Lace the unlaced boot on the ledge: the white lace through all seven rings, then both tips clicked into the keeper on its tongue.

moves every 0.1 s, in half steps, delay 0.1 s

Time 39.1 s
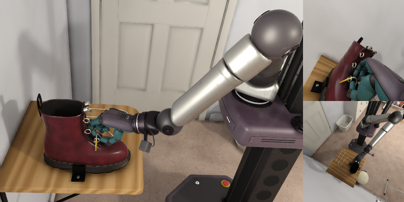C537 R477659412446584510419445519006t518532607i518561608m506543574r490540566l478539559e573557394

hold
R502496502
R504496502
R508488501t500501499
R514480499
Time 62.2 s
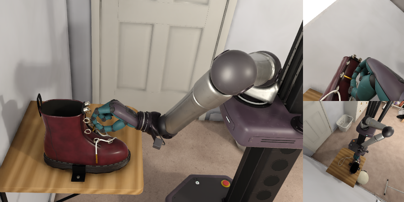C537 R472651417410542486458410504000t517538606i519552608m507544565r490542558l478541552e556580389

hold
hold
R500496504507502508500
R500494504515504515500
R500492502528508528500e506554474
R500490498537510538500e510572467
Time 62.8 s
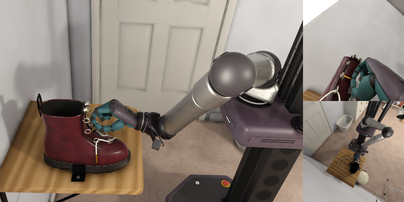C537 R472650417409539488460408502000t517538606i519552608m506544567r490541560l478540554e556582389

R498490496543512543500
R494490494541512541500
R496492496530508530500
R498496498
hold
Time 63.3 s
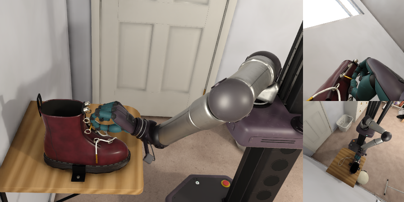C537 R471648416401516501484404479000t517538606i519552608m506544567r490541560l478540554e557595383

hold
hold
R500498498
R498500494
R499500490498502502500
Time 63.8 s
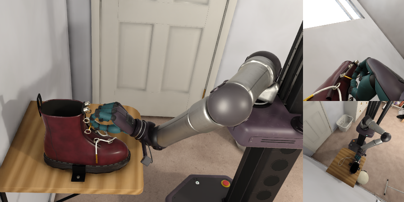C537 R470648416401513503486404476000t517538606i519552608m506544567r490541560l478540554e557597383

R499502488496504502500
R501504486494508502500
R501506482490510503500
R503506480490510503500
R503506480490510503500
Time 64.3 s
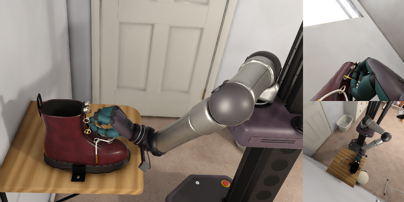C537 R470649413401512506487403480000t517538606i519552608m506544567r490541560l478540554e557596383

R503504488492508501500
R502502494
R502500500498502500500
hold
hold
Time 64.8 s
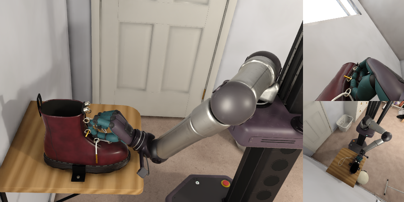C537 R470649411401512510487402485000t517538606i519552608m506544567r490541560l478540554e558596382

Ri500498498m500500502r500500501l501500501
Rt500499499i500503499m500499503r500500502l501499502
Rt500496501i499507500m500500505r500499505l501499504
Rt500495501i499508500m500500505r500499505l500499504
Rt500496501i499508501m500500505r500499503l500500504
Rt500498500i499507501m500500502r500500502l500500502
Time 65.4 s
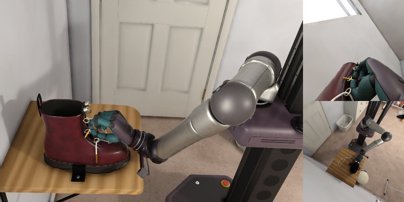C537 R470650411401512510487402485000t517535607i519556607m506544572r490540564l479539558e558596382

Ri499507502m500500501
Ri499507502
Ri499507502
R500496500
R502498498i499507503
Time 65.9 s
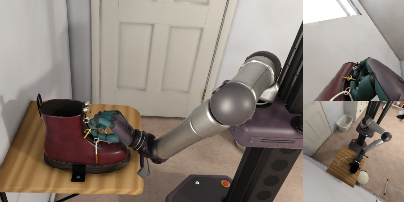C537 R470650411401512510487402485003t517533607i518559606m506543574r490540566l479539560e558596382

Ri499507503
R502498498i499507503
hold
R506496498
R516494497
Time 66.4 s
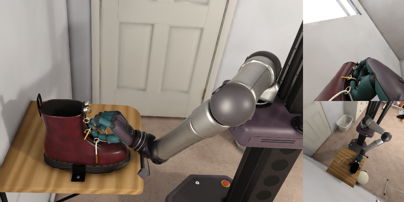C537 R471650411401512510487402485005t517533607i518562608m506543574r490540566l479539560e558596382

R526494496
R532494498i500501501
R530494500i500496499
Ri500495498
hold
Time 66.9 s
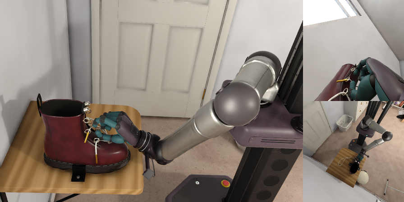C537 R475649410401512510487402485007t517533607i517566610m506543574r491540566l479539560e560595381

Ri500498499
hold
Ri500499500
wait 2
R502500498506508496500
R501498492515520487500
R499498484525534478500
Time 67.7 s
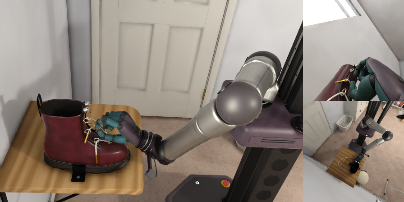C537 R476649410401512510487402485005t517533607i518562608m506543574r490540566l479539560e561594381

R497498478534546470500
R492500476540556463500
R486502475546560461500
R482504475545562459500
R478506477547562457500
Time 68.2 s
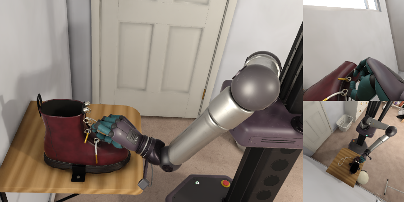C537 R475650408413524544461412472005t517533607i518562608m506543574r491540566l479539560e567582382

R476508477547564457500
R479508481545562457500
R479508487542556461500
R482508499536548468500
R483508513525532478500
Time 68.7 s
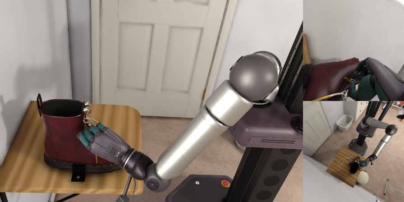C537 R472652405448524582427437472005t517533607i518562608m506543574r490540566l479539560e564579384

R486508525
R491504523
hold
hold
R500498504
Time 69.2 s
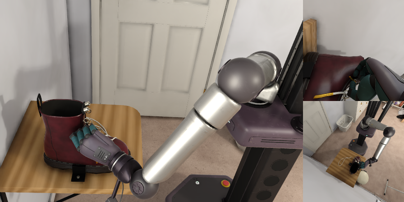C537 R469653408462519591418447477005t517533607i518562608m506543574r490540566l479539560e560582386

Rt500499500
hold
hold
R504500504
R506500504500500498500
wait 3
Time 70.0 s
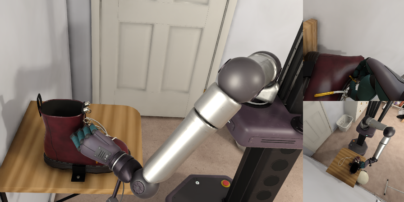C537 R470653408463519591418448477005t517532606i518561608m506543574r491540566l479539560e560582386

Rt501499500
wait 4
R502500504
hold
hold
Rt500504500i501495500
hold
R500498504t500504500i501495500
Ri500495500
Rt499502500i500495500
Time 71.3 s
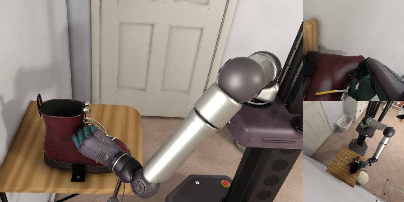C537 R470653408463519591418448477000t518535606i519557608m506543574r491540566l479539560e560582386

Rt500498500i500499500
Rt500501499i501497498m500500499r500500499l500500499
R502498504t501503498i501496498m500500497r500500497l500500497
Rt500504498l501500497
Ri500496498m500500497r500500497
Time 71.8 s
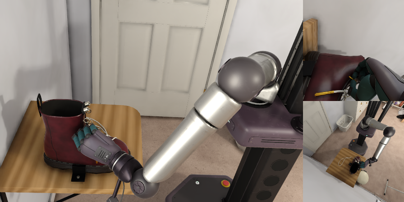C537 R470653408463519591418448477000t518536606i519553607m506543573r491540565l479539559e560582386

R502498502502498496500t500502499i500498499m500500497r499500497l501501497
R502498502503496488500t500501500m500500497
R502498502505496478500r500501498l500501498
R500498502504496472500r500501499e505468512
R500500502504496472500t500502499
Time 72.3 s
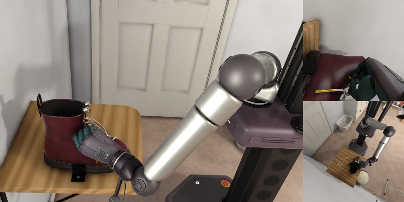C537 R470653408462520591415453475000t518536606i519552607m506543568r490540561l479540555e560580387

R502500502506494472500
R502502500506494472500
R504504498504496474500
R504508498504496474500
R504508498504496476500
